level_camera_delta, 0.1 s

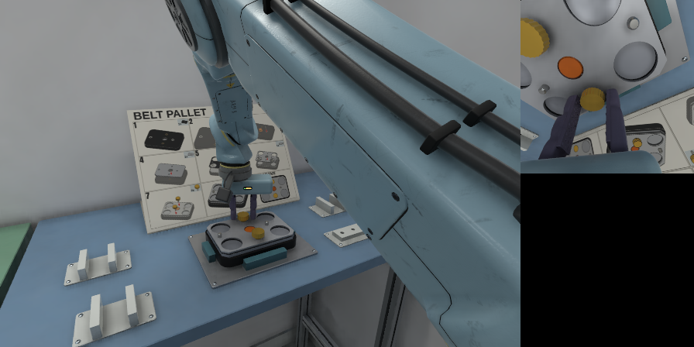R -51 300 558, 0 100 -1, -100 0 -8, 31. Base. Camera 361, 0 34 94, 100 -1 0

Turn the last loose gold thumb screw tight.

R502500493500445500500 B500500500
